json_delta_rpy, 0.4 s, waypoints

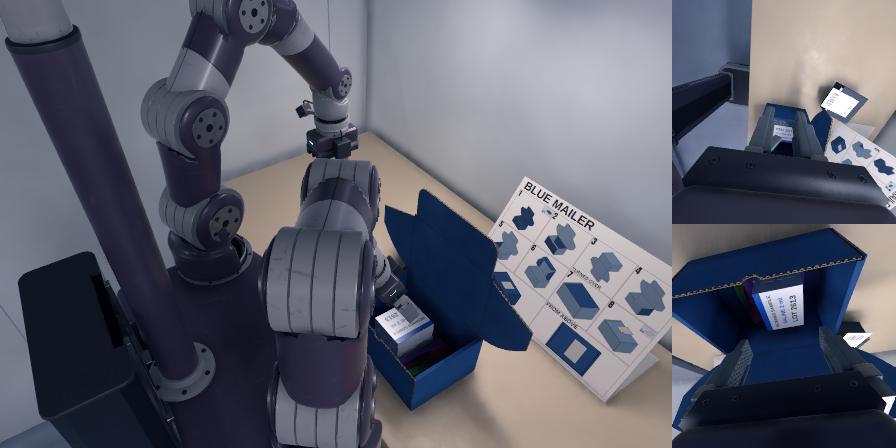R 374 70 169, 47 0 -88, -1 100 0, 94. L 367 297 338, -1 0 -100, 100 0 -1, 28. Base. Camera -62 -437 951, 38 65 -66, 85 -53 -3

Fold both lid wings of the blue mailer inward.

{"right": {"position": {"x": 0.0, "y": -0.6, "z": 8.1}, "rotation": {"roll": 0.1, "pitch": 0.1, "yaw": 0.0}}, "left": {"position": {"x": 0.0, "y": 0.0, "z": 7.5}, "rotation": {"roll": 0.1, "pitch": 0.1, "yaw": 0.0}}}
